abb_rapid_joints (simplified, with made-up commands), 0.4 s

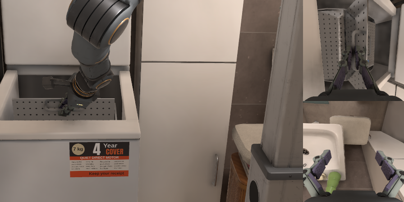R joints 25 0 89 0 -115 0, 532 -216 1016, 0 0 -100, 0 100 0, 106. L joints -37 39 94 -22 -29 -32, 352 494 834, 61 38 -70, 75 1 66, 7. Torso joints 871. Camera -917 410 1408, 91 -11 -40, -10 -99 4
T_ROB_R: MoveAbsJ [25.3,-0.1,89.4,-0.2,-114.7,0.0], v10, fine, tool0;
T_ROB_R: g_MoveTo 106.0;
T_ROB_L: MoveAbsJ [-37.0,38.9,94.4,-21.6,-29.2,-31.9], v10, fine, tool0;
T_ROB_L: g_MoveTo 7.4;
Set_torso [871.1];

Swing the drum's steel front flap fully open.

T_ROB_R: MoveAbsJ [25.3,-0.1,89.3,-0.2,-114.7,0.0], v10, fine, tool0;
T_ROB_L: MoveAbsJ [-37.1,38.6,94.2,-22.3,-29.5,-32.0], v10, fine, tool0;
T_ROB_L: g_MoveTo 22.4;
